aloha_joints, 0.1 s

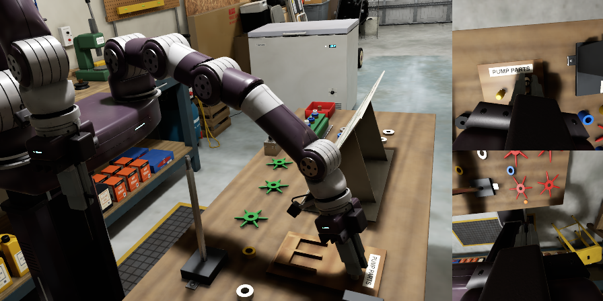R joints 16 -8 25 132 0 31 -20, 279 -250 1078, 0 0 -100, 8 -100 0, 5. L joints -16 87 7 31 0 34 0, 671 10 841, 34 -10 -94, -28 -96 0, 13. Torso joints 794. Base. Camera 768 -629 1385, -44 80 -40, 89 44 -11
[-0.285, 1.523, 0.116, 0.546, 0.000, 0.593, 0.006, 0.14, 0.272, -0.140, 0.432, 2.309, 0.003, 0.543, -0.351, 0.06, 0.794, 0.000, 0.000, 0.000]

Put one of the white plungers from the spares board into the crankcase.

[-0.283, 1.501, 0.124, 0.562, 0.010, 0.592, -0.016, 0.00, 0.272, -0.140, 0.432, 2.309, 0.003, 0.543, -0.351, 0.00, 0.794, 0.000, 0.000, 0.000]
